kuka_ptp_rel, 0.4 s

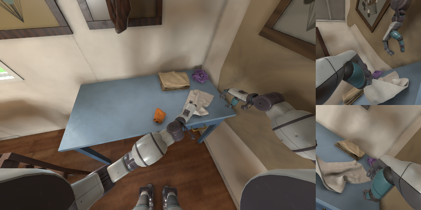R joints -3 60 3 110 56 -43 6, 589 -481 960, 23 5 -97, 95 20 24, 49, tips 21 23 153, 30 93 155, 5 93 154. L joints 19 11 -57 108 -46 -34 59, 546 -238 937, 66 -38 -65, -56 32 -76, 0, tips 19 -47 154, 30 -57 153, 5 -63 155. Torso joints 569. Base. Head 0 52. Camera 102 0 1542, 61 0 -79, 0 -100 0

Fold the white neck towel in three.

R: PTP_REL {A1 -2.00, A2 0.25, A3 2.20, A4 0.73, A5 0.84, A6 1.32, A7 -0.38}
R: GRIP(48.9)
L: PTP_REL {A1 6.50, A2 -0.52, A3 -0.83, A4 2.78, A5 9.57, A6 -7.19, A7 -5.75}
